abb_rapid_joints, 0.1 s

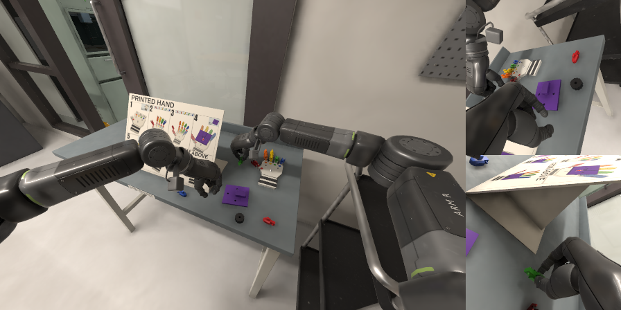R joints 101 44 -96 89 81 -48 -7, 623 -187 56, 21 -18 -96, 64 77 0, 0, tips 15 39 124, 16 55 126, 6 43 69, -10 40 61, -21 39 55. L joints 94 27 -83 100 92 -59 -6, 459 -35 70, 0 0 -100, -20 98 0, 5, tips 15 -32 125, 16 -62 126, 6 -44 74, -10 -40 66, -21 -40 60. Torso joints 214. Base. Head -14 32. Camera 142 -20 472, 76 -20 -62, -24 -97 3
T_ROB_R: MoveAbsJ [101.2,44.4,-96.3,88.6,81.1,-48.1,-6.8], vmax, fine, tool0;
T_ROB_R: g_MoveTo 0.0;
T_ROB_R: Set_thumb [15.0,38.5,124.1];
T_ROB_R: Set_index [16.1,55.4,125.5];
T_ROB_R: Set_middle [6.1,43.5,69.4];
T_ROB_R: Set_ring [-9.5,40.0,61.3];
T_ROB_R: Set_little [-20.7,39.5,55.4];
T_ROB_L: MoveAbsJ [94.0,26.7,-83.1,100.2,92.3,-59.2,-6.1], vmax, fine, tool0;
T_ROB_L: g_MoveTo 5.3;
T_ROB_L: Set_thumb [14.8,-32.4,124.6];
T_ROB_L: Set_index [15.7,-61.9,125.8];
T_ROB_L: Set_middle [6.3,-43.7,74.4];
T_ROB_L: Set_ring [-9.9,-40.2,66.2];
T_ROB_L: Set_little [-21.5,-39.5,59.9];
Set_torso [213.7];
Set_base [0.0,0.0,0.0];
Set_head [-13.8,31.6];

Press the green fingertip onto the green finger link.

T_ROB_R: MoveAbsJ [100.5,48.7,-94.5,85.2,87.2,-47.7,-16.6], vmax, fine, tool0;
T_ROB_R: g_MoveTo 0.4;
T_ROB_R: Set_thumb [15.9,45.9,121.7];
T_ROB_R: Set_index [17.6,46.9,122.6];
T_ROB_R: Set_middle [6.1,43.5,66.5];
T_ROB_R: Set_ring [-9.6,40.0,59.3];
T_ROB_R: Set_little [-20.4,39.9,54.0];
T_ROB_L: MoveAbsJ [94.7,18.1,-84.5,93.7,88.1,-57.8,0.2], vmax, fine, tool0;
T_ROB_L: g_MoveTo 5.5;
T_ROB_L: Set_thumb [15.6,-32.5,125.0];
T_ROB_L: Set_index [15.5,-61.8,125.8];
T_ROB_L: Set_middle [6.2,-43.3,74.0];
T_ROB_L: Set_ring [-9.9,-40.3,66.2];
T_ROB_L: Set_little [-21.2,-39.5,60.0];
Set_base [-0.2,0.0,0.0];
